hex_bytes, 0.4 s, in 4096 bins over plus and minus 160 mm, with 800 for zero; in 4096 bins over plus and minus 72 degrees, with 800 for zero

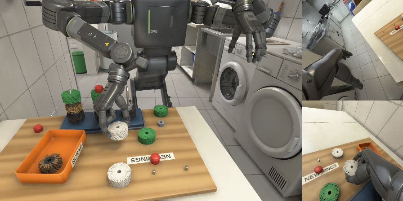R -97 331 412, 25 94 -24, -69 0 -73, 32, tips 15 14 124, 15 79 125, 6 43 64, -10 41 58, -21 41 52. L 316 162 621, 0 100 0, -20 0 98, 96, tips 15 12 123, 21 -106 124, 4 -106 125, -13 -107 122, -28 -104 102. Base. Camera 421, 0 49 87, 100 -1 0

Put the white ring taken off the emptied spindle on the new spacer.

7525AA481800800800D1480080080080080080080080D7ED7F58147EF7F98097EE800800800800800800000800800800800800800800800800800800800800800800800800800
